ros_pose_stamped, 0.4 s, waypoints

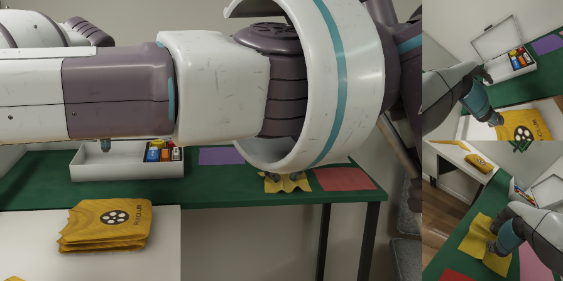R 519 -158 19, 0 1 -100, 41 91 1, 32, tips 22 37 152, 30 86 153, 6 92 154. L 578 330 201, 0 0 -100, -99 13 0, 65, tips 20 0 153, 30 -115 154, 9 -56 78. Base. Camera -345 500 519, 84 -41 -35, -44 -90 -1
right_pose: {position: {x: 0.5194, y: -0.1575, z: 0.0192}, orientation: {x: -0.212, y: -0.977, z: -0.003, w: 0.001}}
right_gripper: {position: 0.0317}
right_thumb: {thumb_x: 0.0223, thumb_y: 0.0370, thumb_z: 0.1515}
right_index: {index_x: 0.0298, index_y: 0.0859, index_z: 0.1534}
right_middle: {middle_x: 0.0059, middle_y: 0.0921, middle_z: 0.1536}
left_pose: {position: {x: 0.5777, y: 0.3303, z: 0.2015}, orientation: {x: 0.659, y: -0.752, z: 0.000, w: 0.001}}
left_gripper: {position: 0.0646}
left_thumb: {thumb_x: 0.0201, thumb_y: -0.0001, thumb_z: 0.1532}
left_index: {index_x: 0.0297, index_y: -0.1146, index_z: 0.1544}
left_middle: {middle_x: 0.0086, middle_y: -0.0556, middle_z: 0.0782}
base: {forward: 0.0000, left: 0.0000, turn_left: 0.000}

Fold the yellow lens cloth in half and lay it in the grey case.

right_pose: {position: {x: 0.5191, y: -0.1582, z: 0.0272}, orientation: {x: -0.212, y: -0.977, z: -0.002, w: 0.002}}
right_gripper: {position: 0.0360}
right_thumb: {thumb_x: 0.0217, thumb_y: 0.0296, thumb_z: 0.1532}
right_index: {index_x: 0.0298, index_y: 0.0869, index_z: 0.1536}
right_middle: {middle_x: 0.0058, middle_y: 0.0889, middle_z: 0.1545}
left_pose: {position: {x: 0.5780, y: 0.3303, z: 0.2012}, orientation: {x: 0.659, y: -0.752, z: -0.001, w: 0.001}}
left_gripper: {position: 0.0640}
left_thumb: {thumb_x: 0.0205, thumb_y: 0.0000, thumb_z: 0.1537}
left_index: {index_x: 0.0297, index_y: -0.1147, index_z: 0.1543}
left_middle: {middle_x: 0.0086, middle_y: -0.0557, middle_z: 0.0781}
base: {forward: -0.0006, left: -0.0004, turn_left: 0.000}
